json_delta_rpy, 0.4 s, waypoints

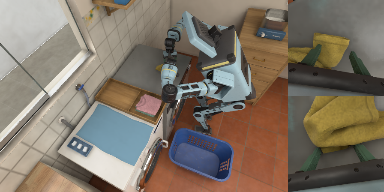R 450 -78 869, -7 15 -99, 92 39 -1, 84. L 444 89 871, 18 -16 -97, 67 74 0, 75. Base. Camera 244 1070 2023, 24 -53 -82, -95 -28 -10

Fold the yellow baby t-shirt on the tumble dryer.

{"right": {"position": {"x": -0.1, "y": 0.0, "z": -6.6}}, "left": {"position": {"x": 0.0, "y": -0.1, "z": -6.2}, "rotation": {"roll": 0.1, "pitch": 0.0, "yaw": 0.0}}, "base": {"forward": -0.1, "left": -0.1, "turn_left": 0.0}}
